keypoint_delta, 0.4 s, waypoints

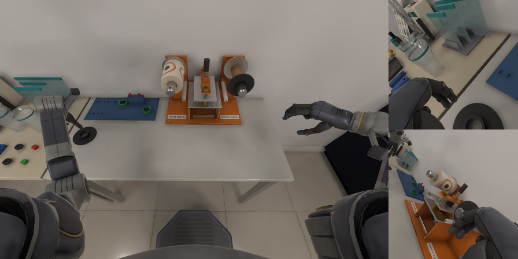R 353 407 314, -36 88 31, -67 -47 57, 60, tips 15 9 124, 24 84 125, 6 84 125, -10 40 66, -22 39 60. L -584 560 430, 2 100 10, 93 2 -37, 68, tips 15 -5 125, 24 -89 125, 6 -88 126, -10 -40 66, -22 -39 59. Base. Head 0 54. Camera 670, 0 81 58, 100 0 0

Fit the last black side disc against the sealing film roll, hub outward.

R501500501495498500502502495t500500500i500500500m500500500r500500499l500500500 L487546508504498504498502486t500500500i500500500m500500500r500500500l501501500
